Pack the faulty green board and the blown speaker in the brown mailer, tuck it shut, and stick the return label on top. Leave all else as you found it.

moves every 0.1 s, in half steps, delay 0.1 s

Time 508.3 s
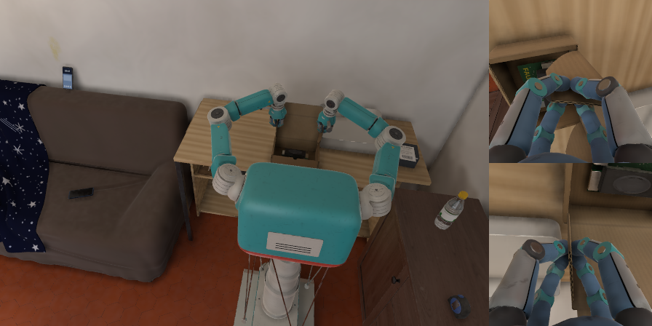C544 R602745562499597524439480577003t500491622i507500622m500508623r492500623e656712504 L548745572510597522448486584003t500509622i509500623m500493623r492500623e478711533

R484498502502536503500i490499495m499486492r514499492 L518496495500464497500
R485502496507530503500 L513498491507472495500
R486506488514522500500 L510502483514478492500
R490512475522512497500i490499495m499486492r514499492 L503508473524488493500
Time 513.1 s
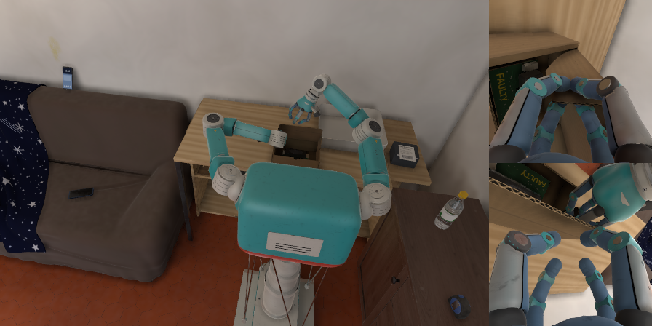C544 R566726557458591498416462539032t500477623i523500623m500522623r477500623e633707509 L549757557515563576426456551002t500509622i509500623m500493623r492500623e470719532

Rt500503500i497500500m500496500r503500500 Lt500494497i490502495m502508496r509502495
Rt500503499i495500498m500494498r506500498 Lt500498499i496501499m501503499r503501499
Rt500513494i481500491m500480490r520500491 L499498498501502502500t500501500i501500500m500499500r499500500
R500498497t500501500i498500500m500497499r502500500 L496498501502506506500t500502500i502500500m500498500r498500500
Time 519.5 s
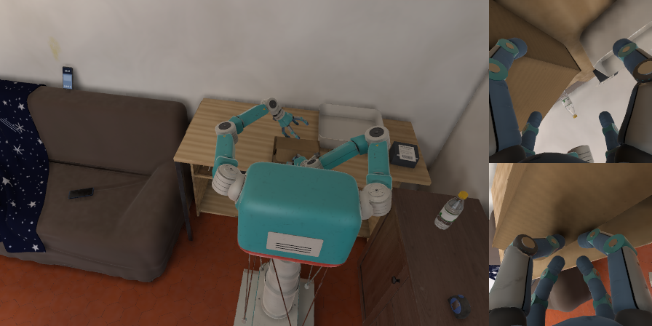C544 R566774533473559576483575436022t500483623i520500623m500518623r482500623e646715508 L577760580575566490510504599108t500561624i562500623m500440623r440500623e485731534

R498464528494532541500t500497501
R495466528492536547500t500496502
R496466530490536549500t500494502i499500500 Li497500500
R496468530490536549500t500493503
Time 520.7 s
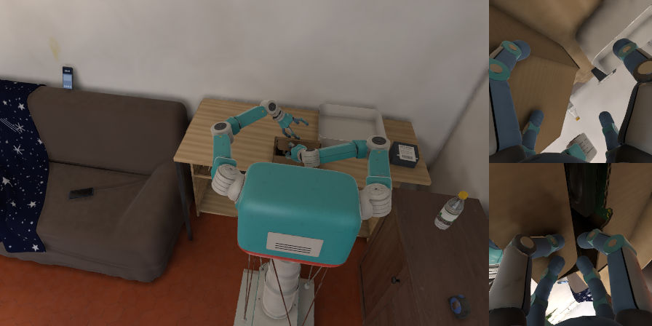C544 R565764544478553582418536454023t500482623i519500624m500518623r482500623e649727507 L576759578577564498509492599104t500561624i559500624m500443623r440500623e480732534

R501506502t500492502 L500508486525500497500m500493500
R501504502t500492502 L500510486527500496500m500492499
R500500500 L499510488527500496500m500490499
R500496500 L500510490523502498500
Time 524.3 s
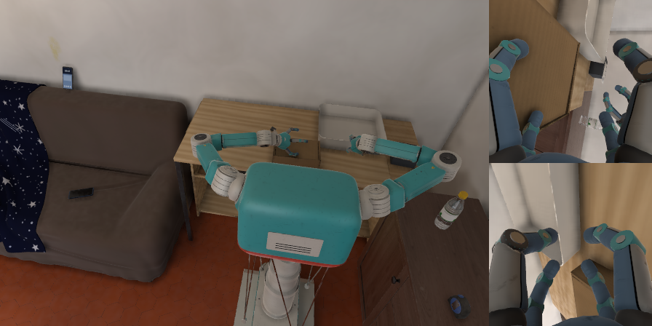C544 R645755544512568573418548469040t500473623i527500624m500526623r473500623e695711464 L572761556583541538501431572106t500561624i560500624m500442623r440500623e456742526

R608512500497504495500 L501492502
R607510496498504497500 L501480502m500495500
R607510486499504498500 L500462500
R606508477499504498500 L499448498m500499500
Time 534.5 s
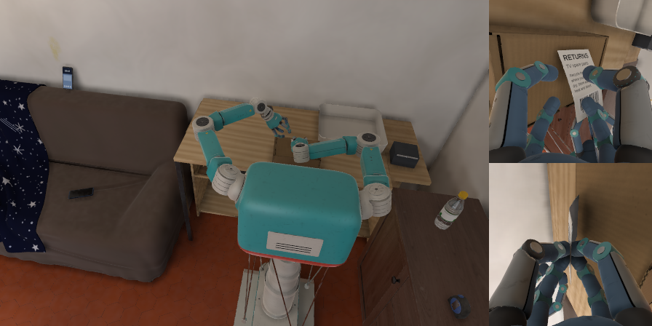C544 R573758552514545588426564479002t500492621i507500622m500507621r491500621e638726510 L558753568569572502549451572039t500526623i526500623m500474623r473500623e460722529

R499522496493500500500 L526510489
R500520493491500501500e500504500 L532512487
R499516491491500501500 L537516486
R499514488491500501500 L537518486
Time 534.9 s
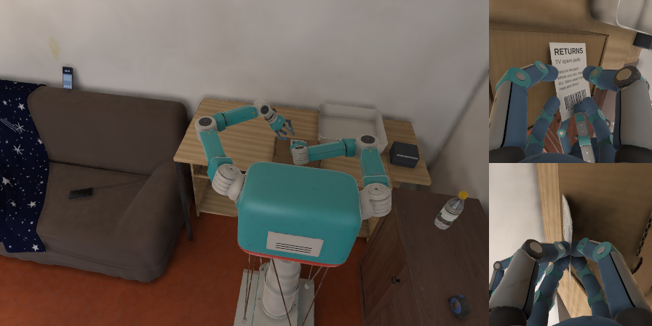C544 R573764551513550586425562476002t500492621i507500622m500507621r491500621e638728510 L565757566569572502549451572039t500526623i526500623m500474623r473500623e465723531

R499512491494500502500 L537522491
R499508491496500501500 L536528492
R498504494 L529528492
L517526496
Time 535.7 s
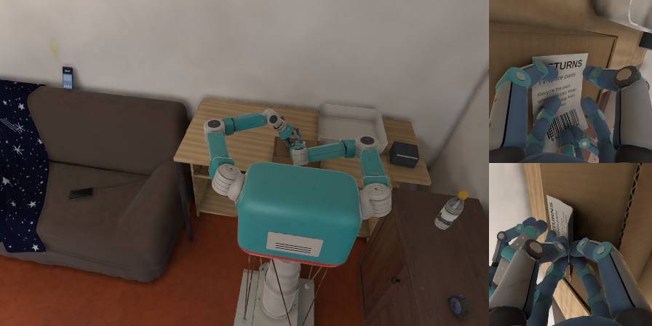C544 R573767549513554583425560473002t500492621i507500622m500507621r491500621e638730510 L574767564569572502549451572037t500526623i526500623m500476622r473500623e471728533

Rt501503499i488500493m500492496 Lm500496501
Rt501505497i490500495m500491495r504500498 L499506498i503500501m500495502
Rt501504498i492500496m500492496r502500499 Lm500494502
Rt501503498i493500496m500494496r501500499 Lm500493502
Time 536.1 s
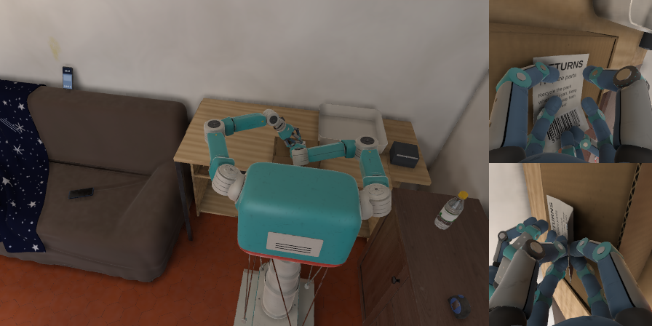C544 R573767549513554583425560473002t500492622i507500622m500507622r491500621e638730510 L574767564569572502549451572036t500526623i525500623m500477622r473500623e471728533

Rt501502499i495500497m500495498 Li504500501
Rt500501500i498500499m500498499r501500500 Lm500492502
Rt500499500i501500500m500501500r499500500 Li505500502m500491503
R500494497t500498500i502500500m500502500r498500500
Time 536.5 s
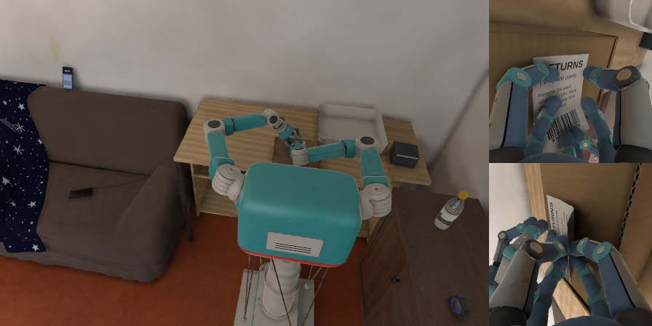C544 R573767549513554583425560473003t500492622i507500622m500508622r491500621e638730510 L574767564569572502549451572036t500526623i525500622m500476622r473500623e471728533

Rt500497500i503500500m500503500r497500500 Li506500502m500490503
Rt500496500i504500500m500504500r495500500
Rt500492500i511500500m500509500r493500501 Lm500490502
Rt500493501i512500500m500511501r493500502 Li507500501
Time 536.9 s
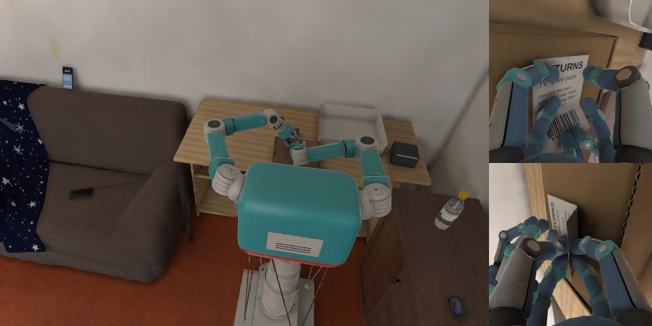C544 R573767549513554583425560473010t500488622i511500623m500512622r487500621e638730510 L574767564570572502549451572038t500526623i525500623m500475623r473500623e471728533

Rt500494501i512500500 Lm500490502
Ri511500500m500504501r496500501
Li507500502
Ri508500501m500499500 Li507500502
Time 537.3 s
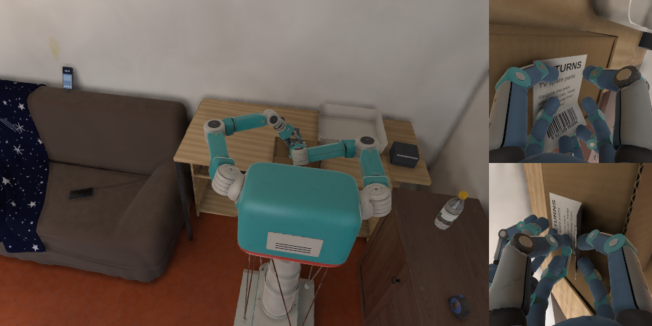C544 R573767549513554583425560473026t500481623i518500622m500521623r482500623e638730510 L574767564570572502549451572040t500526623i526500622m500473623r473500623e471728533

R503496498i507500502 Li508500502
hold
R504496495
R502496486i505500502
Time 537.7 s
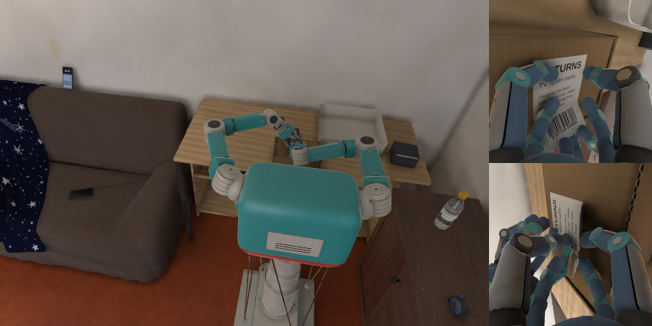C544 R573766549513554583425560473026t500481623i522500622m500520623r480500623e638729510 L574767564570572502549451572040t500526623i526500623m500473623r473500623e471728533

R501494477i504500502
R500494468497500500500
R496492463i497500500 L496504501i508500502m500492502
R497488458497500500500i495500499e492484503 L496492501
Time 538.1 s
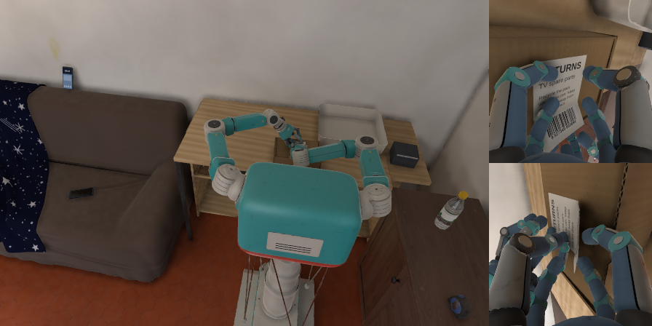C544 R573766545513554583425560472026t500481623i525500624m500520623r480500623e637730510 L575766564570572502549451572040t500526623i526500623m500473623r473500623e471728533

R501480453493500500500i495500499e492464503 L496478498
R508474453491500501500e500456500 L499472481i506500502m500495501
R514470458491500501500i498500500e509454499 L502474464i497500500m500503499
R524466471488500501500e520442493 L501486450i494500499m500507499
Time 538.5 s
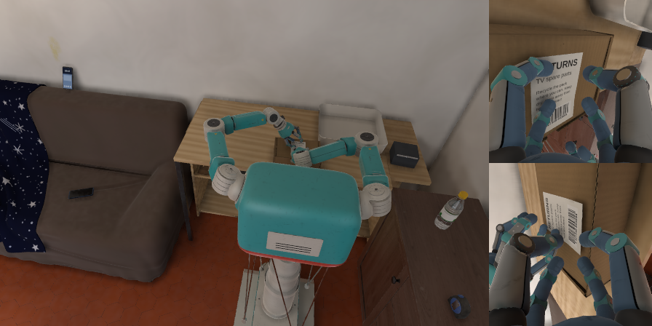C544 R573762536512558581424558470026t500481623i521500623m500520623r480500623e636724510 L574764563569572502549451572047t500526623i533500625m500466625r473500623e471726533

R532466483488500501500i499500500e534440489 L501498446m500507498e492490499
R535462487488500501500e542438483 L502506457e490494497
R535466487487500502500e541444481 L500522476i498500499e494506502
R529466492490500502500e533442477 L500520493
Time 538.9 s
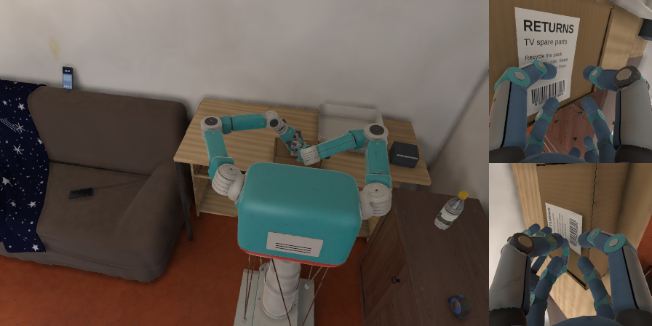C544 R579756531511565575424554465026t500481623i520500623m500520623r480500623e643711508 L574763553569572502549451572041t500526623i528500624m500472623r473500623e468723532

R521476492493500500500e525450480 L499524496
R511484495 L500514497
L499506498
hold
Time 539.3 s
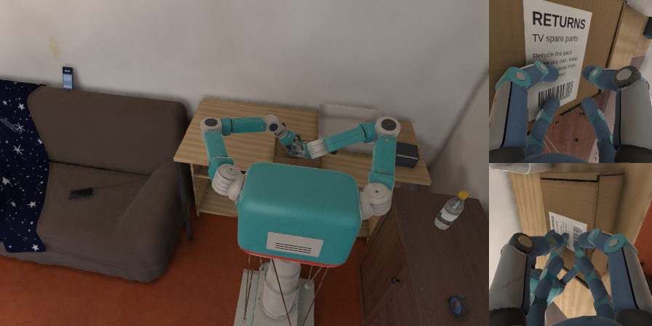C544 R584751529511569572423552462026t500481623i520500623m500520623r480500623e648701504 L575767552569572502549451572039t500526623i525500622m500474623r473500623e468725532

hold
Li503500501m500499501
hold
R502498499498500501500 Li504500502
Lm500498501
Li505500502
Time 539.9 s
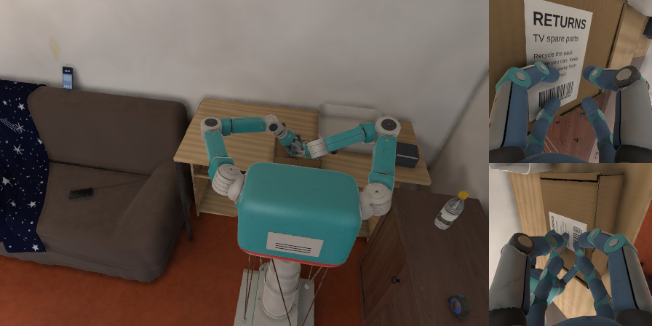C544 R584751529511569571423551462026t500481623i520500623m500520623r480500623e649701504 L574767552569572502549451572039t500526623i525500622m500475623r473500623e468725532

Lt500505501i510500502m500493501r496500500
L500496497t500510500i518500501m500485501r491500500
L499486498i520500501m500483500r491500500
L491470501t500506500i520500500m500484500
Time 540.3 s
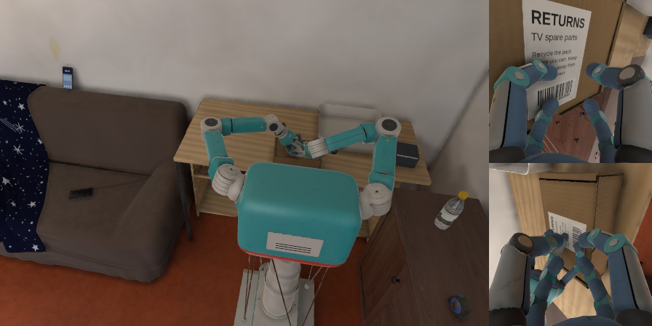C544 R584751529511570571423551461026t500481623i520500623m500520623r480500623e649701504 L575766552569572502549451572051t500533623i530500623m500469623r468500623e468725532

L481454504i515500500m500491500
L463438509i501500500m500501500
L446432514i494500500m500505500
L435434516i491500500
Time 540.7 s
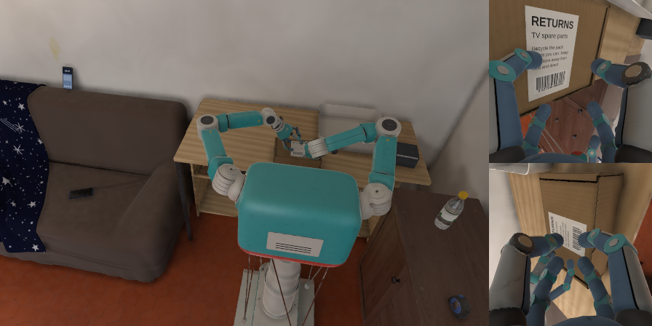C544 R584751530511570571423551461026t500481623i520500623m500520623r480500623e649701504 L569756554569572502549451572065t500536623i545500623m500458623r463500623e464721531

L434440514
R499498498 L449454511m500502500
L466470507
L482484503
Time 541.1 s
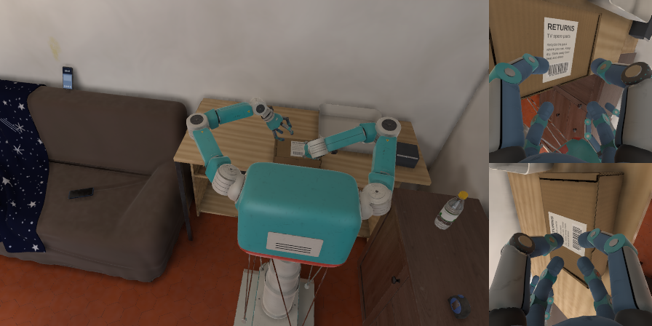C544 R584751529511570571423551461026t500481623i520500623m500520623r480500623e649701504 L557746557569572502549451572061t500537623i537500623m500463623r463500623e454716527

hold
hold
hold
hold
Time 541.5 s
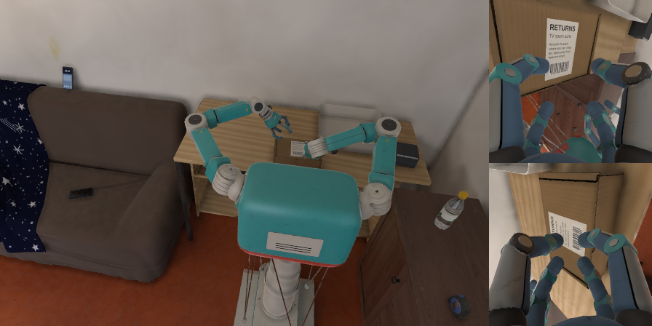C544 R584751530511570571423551462026t500481623i520500623m500520623r480500623e649701504 L555744557569572502549451572060t500537623i537500623m500463623r463500623e453715526

hold
hold
hold
hold
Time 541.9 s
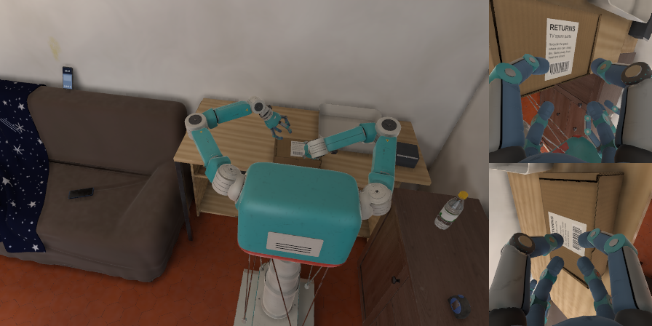C544 R584751530511570571423551461026t500481623i520500623m500520623r480500623e649701504 L555745557569572502549451572060t500537623i537500623m500463623r463500623e453715526

hold
hold
hold
hold
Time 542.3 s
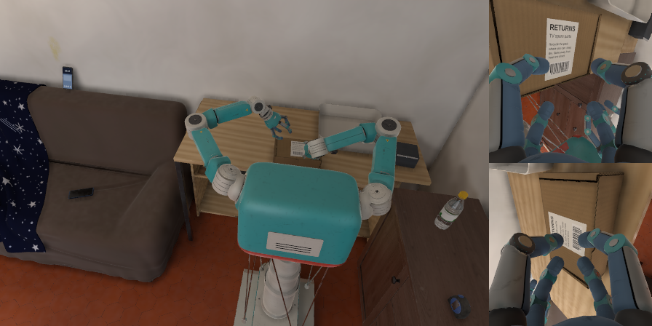C544 R584751530511570571423551461026t500481623i520500623m500520623r480500623e649701504 L555745557569572502549451572060t500537623i537500623m500463623r463500623e453715526

done
